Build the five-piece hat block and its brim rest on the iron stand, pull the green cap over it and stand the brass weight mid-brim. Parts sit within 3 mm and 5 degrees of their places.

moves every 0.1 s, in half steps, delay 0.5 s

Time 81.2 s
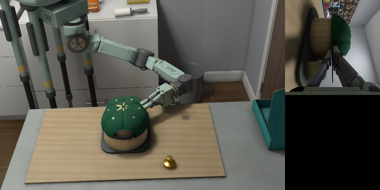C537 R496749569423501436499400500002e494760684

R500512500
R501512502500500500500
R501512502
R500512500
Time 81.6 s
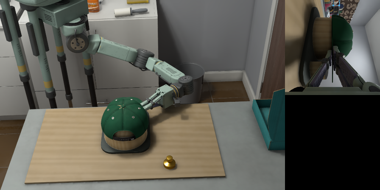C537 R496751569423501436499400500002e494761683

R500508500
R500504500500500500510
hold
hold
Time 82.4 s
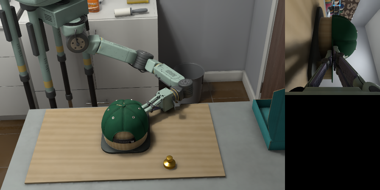C537 R496756570423500437499400500003e493763683

R533500526
R552496543
R568492556500500500530
R577486565
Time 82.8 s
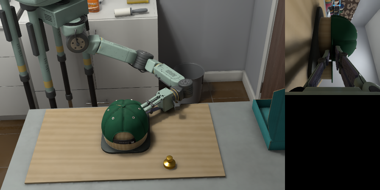C537 R496756569423500437499400500016e493763683

R575478561
R553462534502500495500
R524454499507498488500
R504460454515494472500
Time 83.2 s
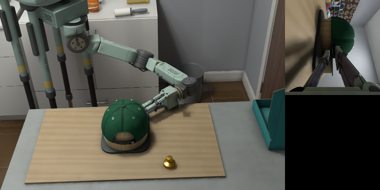C537 R502755575423500436500400500016e493761684

R496470419522488458500
R492486402526484449500
R493494394528484444500
R494498389530482438500
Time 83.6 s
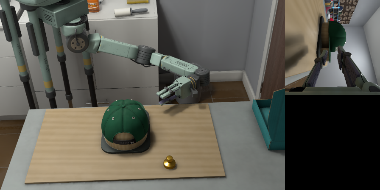C537 R517750586423502436498400500034e496754685

R494500389528482439500
R493500390528480439500e500380433
R493502390528480439500e490382416
R495502391528480439500e476390401
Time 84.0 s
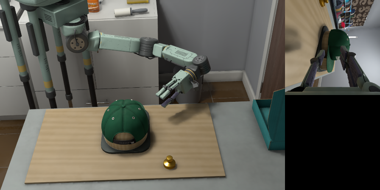C537 R517744569435537433467407481046e502734678

R497504390526480440500e460398383
R500508395525482443500
R502508403521484447500
R504514413517486454500
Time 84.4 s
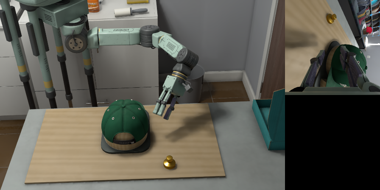C537 R516744549462569438439431461046e503717668

R507522428515488462500
R508526449508492476500
R509526469503496487500
R508518489502498495500
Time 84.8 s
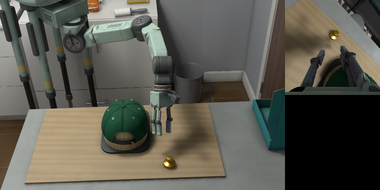C537 R515745526504587452424471442046e495696644

hold
hold
R500502500
hold
